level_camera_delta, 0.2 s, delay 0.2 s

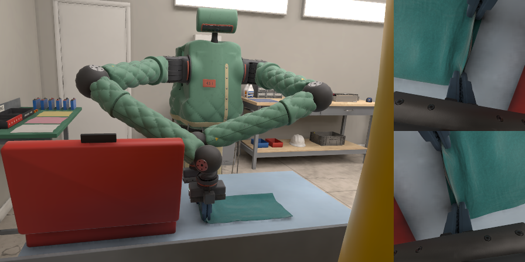R 50 489 879, 3 99 15, 98 -6 17, 2. L 29 488 993, 8 99 -13, -98 6 -18, 3. Base. Camera 504, 1 22 97, 100 -4 0

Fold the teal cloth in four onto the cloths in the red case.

R498497500498500501498 L498497500499500501497 B500500500
